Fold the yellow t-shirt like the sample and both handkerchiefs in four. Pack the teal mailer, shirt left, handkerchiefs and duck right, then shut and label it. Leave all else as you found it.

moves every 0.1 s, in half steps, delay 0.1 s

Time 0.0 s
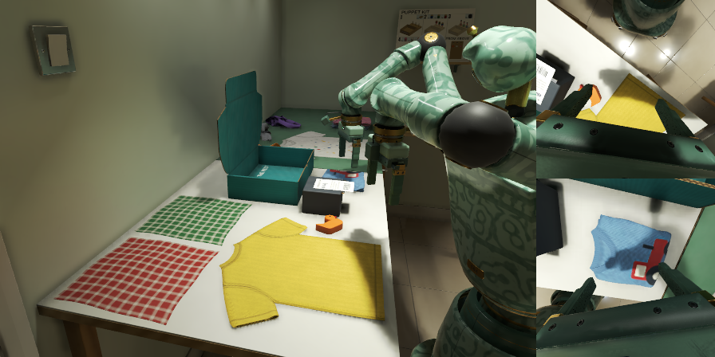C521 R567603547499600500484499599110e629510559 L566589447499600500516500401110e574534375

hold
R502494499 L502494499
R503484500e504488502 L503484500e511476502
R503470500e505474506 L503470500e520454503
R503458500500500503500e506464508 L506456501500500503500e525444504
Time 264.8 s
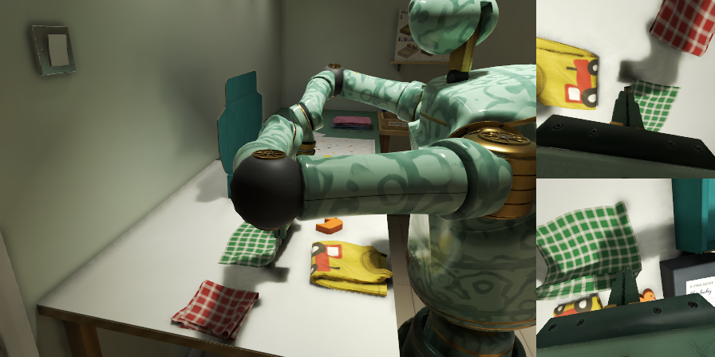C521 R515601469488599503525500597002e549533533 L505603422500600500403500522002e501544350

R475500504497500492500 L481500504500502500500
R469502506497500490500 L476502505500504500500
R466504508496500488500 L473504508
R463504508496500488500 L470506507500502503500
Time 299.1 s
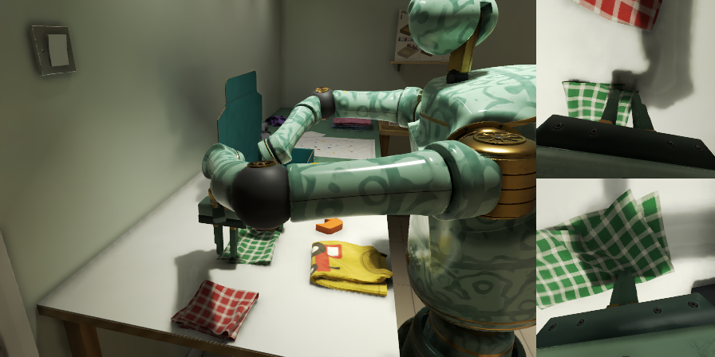C521 R504623464500600500525500597000e541549524 L475619431498600500403498525022e500552363

L504504505
L506508508503502500500
L506506505
L504502502
hold
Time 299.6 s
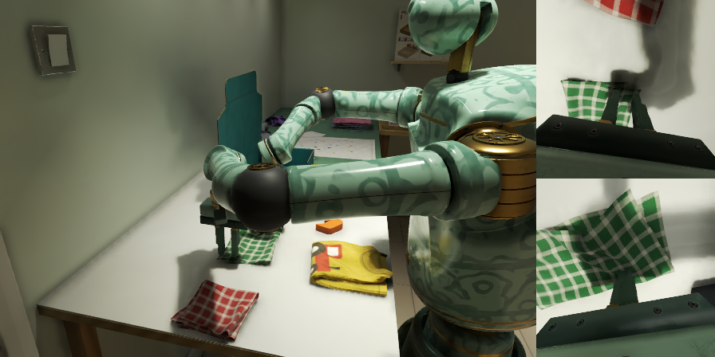C521 R504623464500600500525500597000e541549524 L476621432498600501403498525022e500553363

hold
hold
L500508500
L499514498497498500500
L500516497
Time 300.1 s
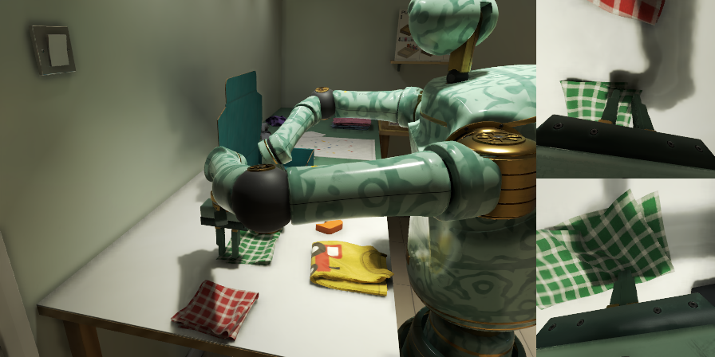C521 R504623464500600500525500597000e541549524 L476622432498600500403498525022e500554364

L500514500500500500497
L502512499500500500508
L500510500
L500508500
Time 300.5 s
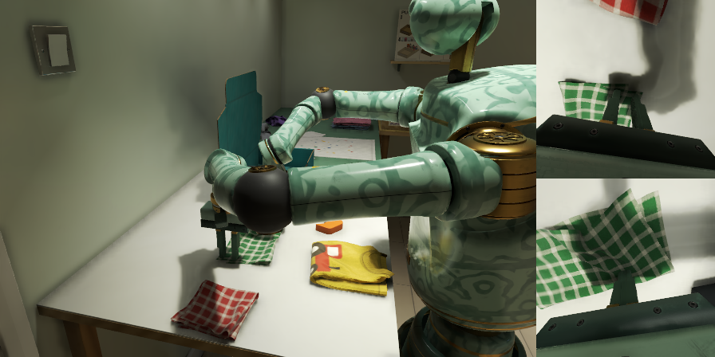C521 R504623464500600500525500597000e541549524 L476623432498600500403498525020e500554364

L500506500
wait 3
L500506500501500502496
L502504499500500500500
L503504498500500500496
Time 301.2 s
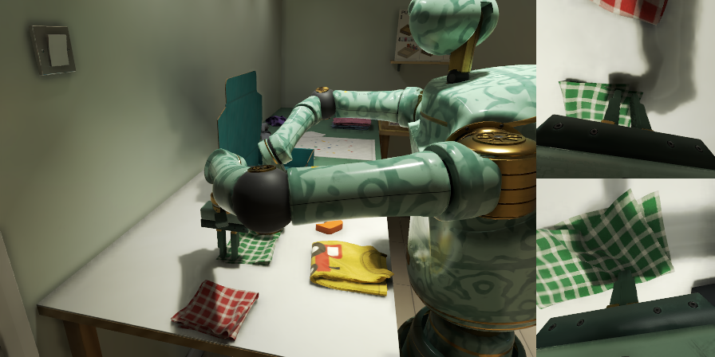C521 R504623464500600500525500597000e541549524 L476623432498600500403498525016e500554364

hold
L502506499500500500496
L504506499
L504506499500500500497
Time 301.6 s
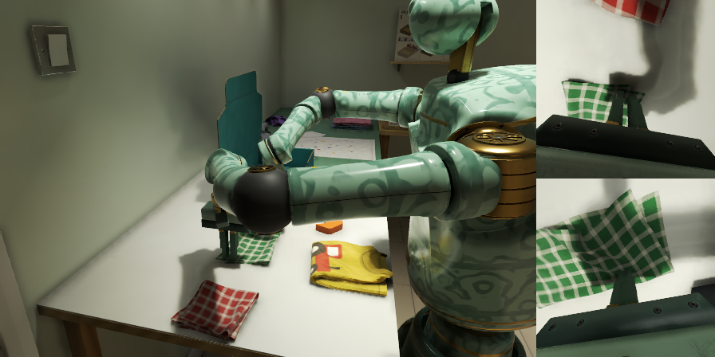C521 R504623464500600500525500597000e541549524 L477623432499600500403499525009e500554364

hold
L502506499
L503506498
L503506498500500500495
hold
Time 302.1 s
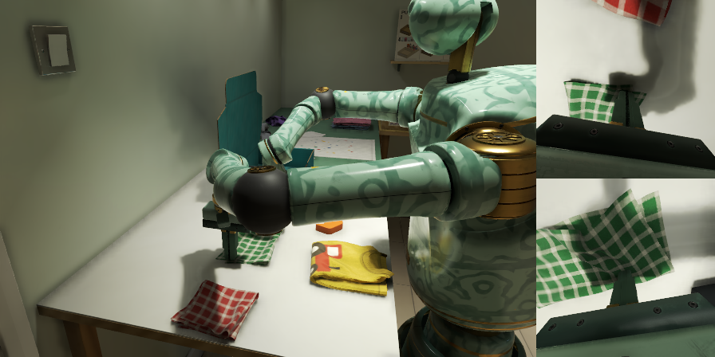C521 R504623464500600500525500597000e541549524 L477623431498600500403498525000e500554363

hold
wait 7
L500494500500500497514
L500484500499502496518
L494484502499502496500
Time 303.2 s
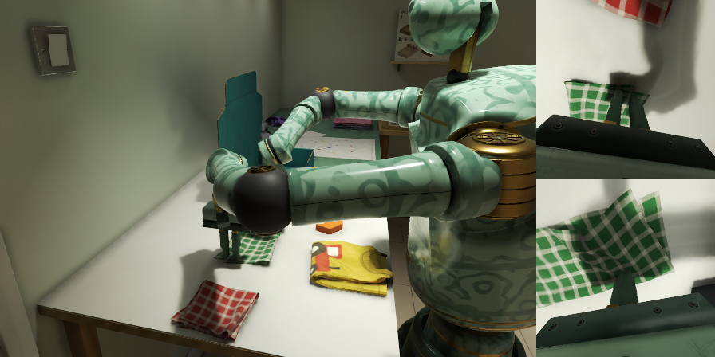C521 R504623464500600500525500597000e541549524 L477621431500600500403500526018e500554364

L490490503499500496504
L488498504
L492504503
hold
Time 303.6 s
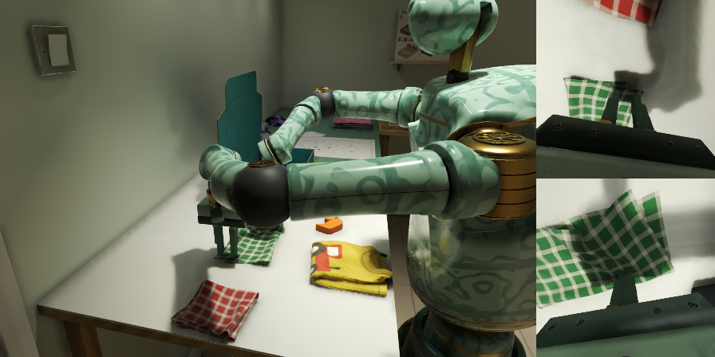C521 R504623464500600500525500597000e541549524 L475621432502600500403502525022e500553366

hold
hold
L502502499
L499510498
L499516498501500502500
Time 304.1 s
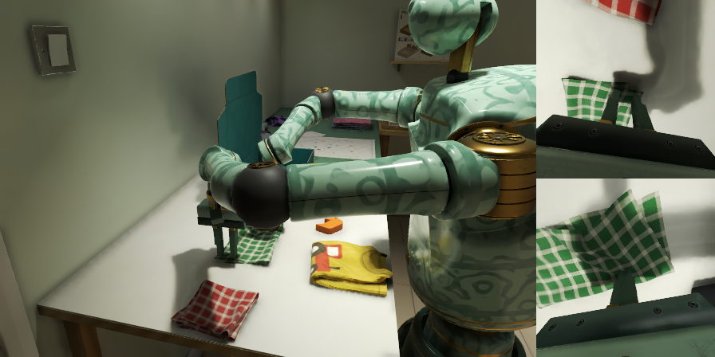C521 R504623464500600500525500597000e541549524 L475622432502600499403502525022e500554366

L500516500
L502512499
hold
L502510499
L502508499
L502506499
hold
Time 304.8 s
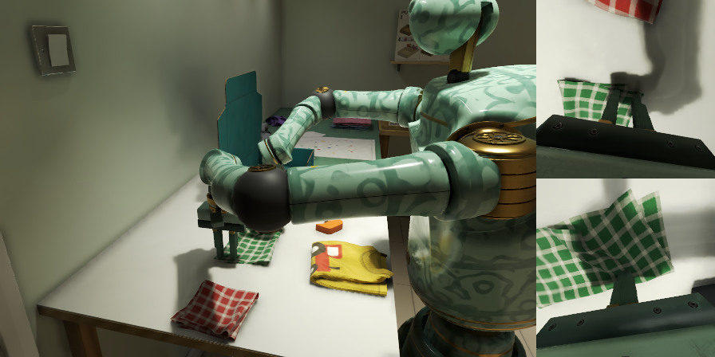C521 R504623464500600500525500597000e541549524 L475623432501600500403501525022e500555365

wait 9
L502506499499500498500
hold
hold
hold
hold
L502506499499500498495
L504506499
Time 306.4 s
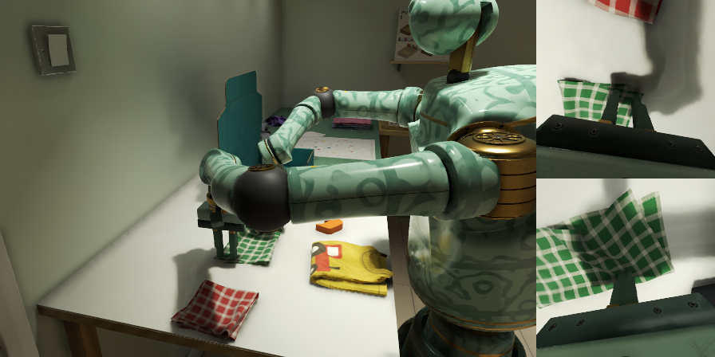C521 R504623464500600500525500597000e541549524 L475623432501600499403501525018e500554366

L506506498499500498490
L506506498
L506506498502498499497
L506506498
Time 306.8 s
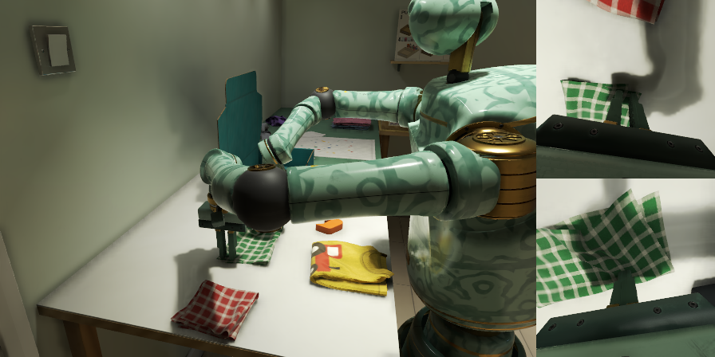C521 R504623464500600500525500597000e541549524 L476623432501600500403501525010e500555365

L508506497499500498497
L508506497
L506506498499500498497
L506506498
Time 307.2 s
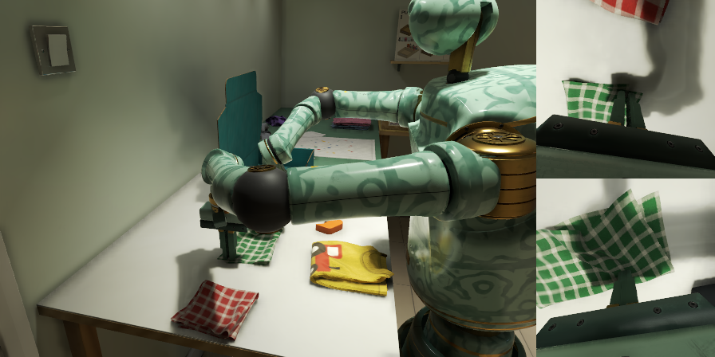C521 R504623464500600500525500597000e541549524 L477623432502600500403502525000e500554365

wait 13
L502508499
hold
L503506498
hold
L502506499
hold
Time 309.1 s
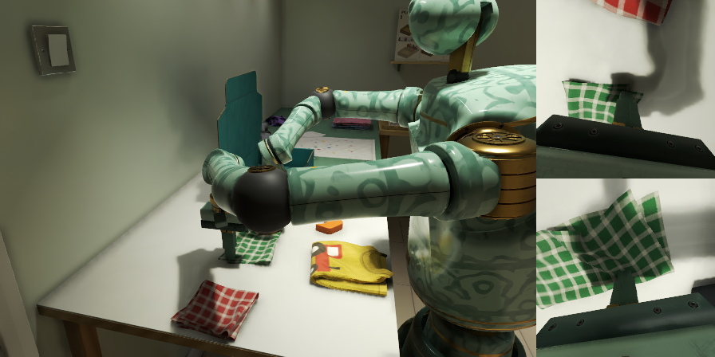C521 R504623464500600500525500597000e541549524 L477623431502600499403502525000e500555365

hold
hold
hold
hold
hold
hold
hold
hold
hold
hold
hold
hold
hold
L502508499
hold
L502506499
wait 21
L502496499501506502507
L500486497501512504516
L495482494501522504500
L490488490501530502505
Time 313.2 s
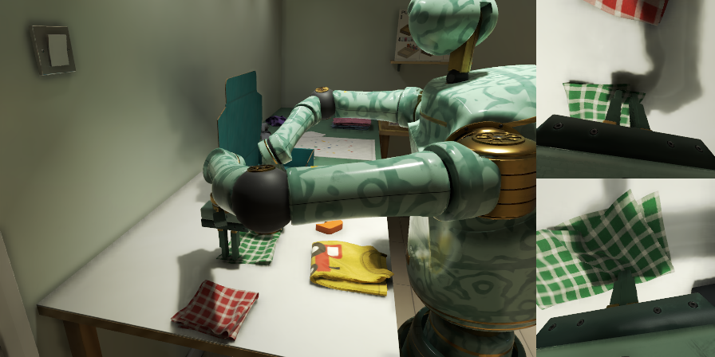C521 R504623464500600500525500597000e541549524 L477621431500600500405500530016e500553363

L486496488500536500500
L485500486500538500500
L489504488501536502500
L494508492502532503500
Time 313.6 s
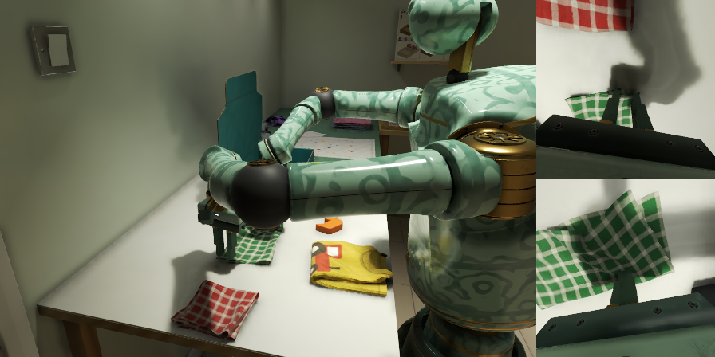C521 R504623464500600500525500597000e541549524 L474620429500600500416500554021e500551362

L498506497501520502500
L499504498
L500502500
hold
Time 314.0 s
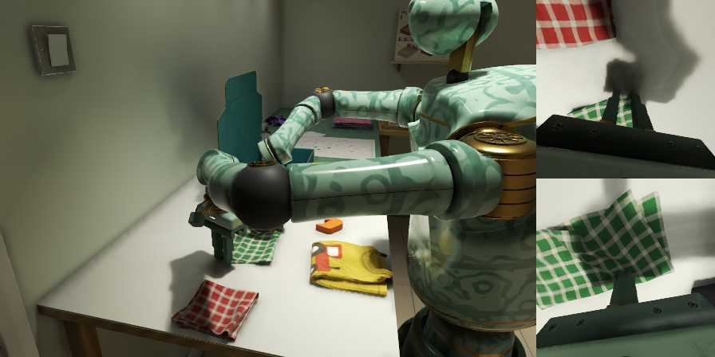C521 R504623464500600500525500597000e541549524 L473622428499600501423499564021e500552361

hold
L501500502
L501504502501500502500
L501508502
L501510502
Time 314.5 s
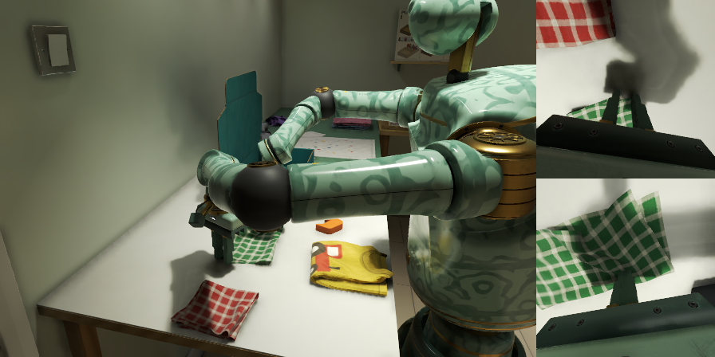C521 R504623464500600500525500597000e541549524 L474622428498600501423498564021e500552361

L501512502
hold
L500510500
L500508500
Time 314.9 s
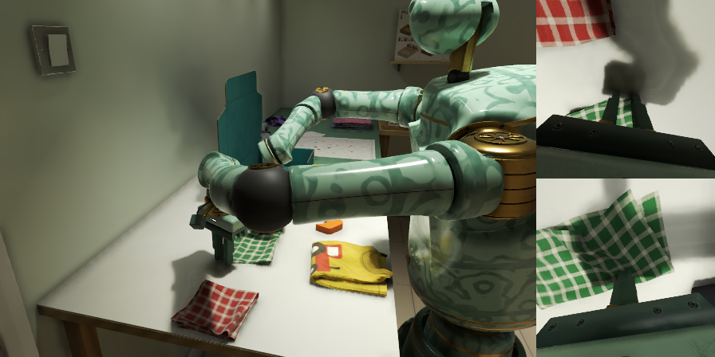C521 R504623464500600500525500597000e541549524 L474623428498600501423498564021e500553361

L500506500
hold
hold
L500504500
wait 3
L501506502500500497500
hold
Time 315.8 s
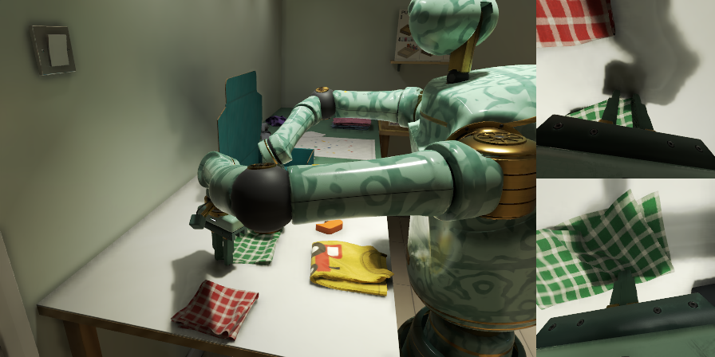C521 R504623464500600500525500597000e541549524 L474623428499600501423499564021e500553362

hold
L502504499
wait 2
L500506500500500500494
hold
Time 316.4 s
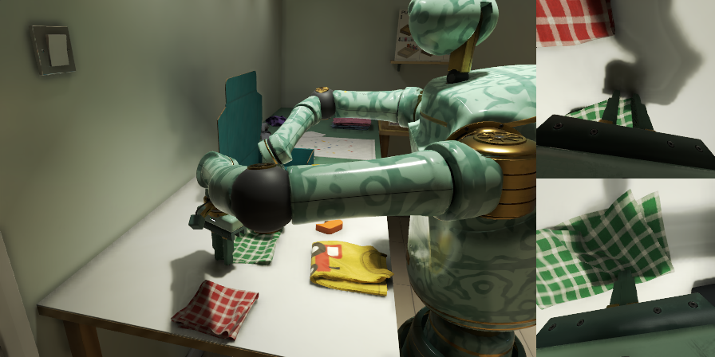C521 R504623464500600500525500597000e541549524 L474623428500600501423499564019e500553362

L497504500500500500497
hold
L494506499500498500496
L494504499
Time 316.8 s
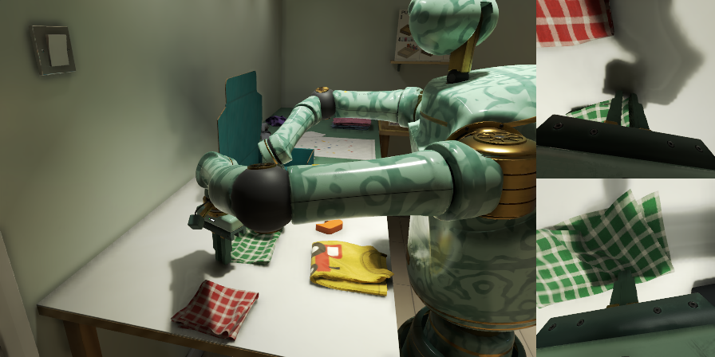C521 R504623464500600500525500597000e541549524 L473623428500600502423499564007e500553362

L494504499500500500497
L494506499
L497506500498500501505
L497504500
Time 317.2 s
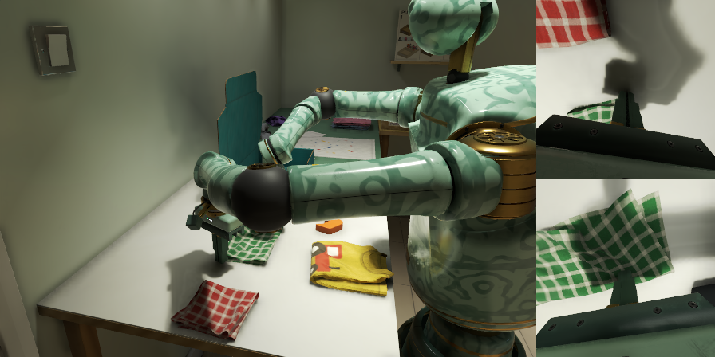C521 R504623464500600500525500597000e541549524 L472623429500600502423499564002e500553362

hold
hold
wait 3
R500496500
R500490500
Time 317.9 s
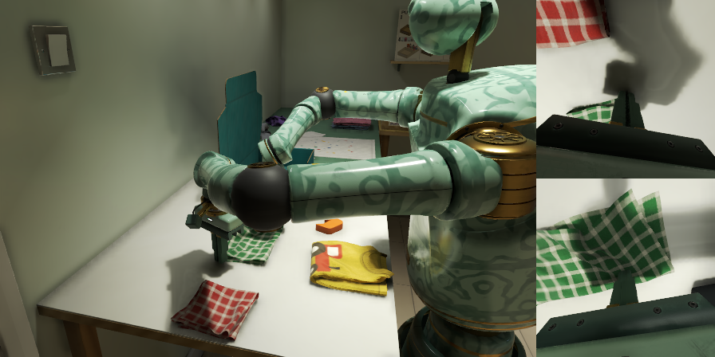C521 R504622464500600500525500597000e541549524 L472623429499600501423499564003e500553363

R498480501
R498472501
R497470502
R495470504499498498500
